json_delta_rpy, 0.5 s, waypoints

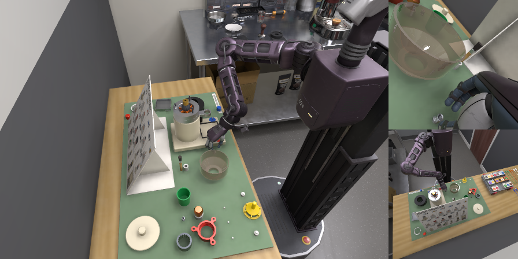R 411 -94 855, 0 -1 -100, 97 26 0, 21, tips 13 22 105, 20 56 106, 5 56 106, -8 34 55, -18 33 50. Base. Camera 595 539 1665, -10 -68 -73, -99 17 -2

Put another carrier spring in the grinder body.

{"arm": {"position": {"x": -0.2, "y": 0.1, "z": -27.4}, "rotation": {"roll": 0.0, "pitch": -0.1, "yaw": 0.0}, "thumb": {"thumb_x": 0.1, "thumb_y": 0.0, "thumb_z": 0.0}, "index": {"index_x": 0.0, "index_y": 0.1, "index_z": 0.0}, "middle": {"middle_x": -0.1, "middle_y": -0.5, "middle_z": 0.0}, "ring": {"ring_x": 0.0, "ring_y": 0.0, "ring_z": 0.1}, "little": {"little_x": 0.2, "little_y": 0.1, "little_z": -0.2}}, "base": {"forward": -0.1, "left": 0.1, "turn_left": 0.0}}
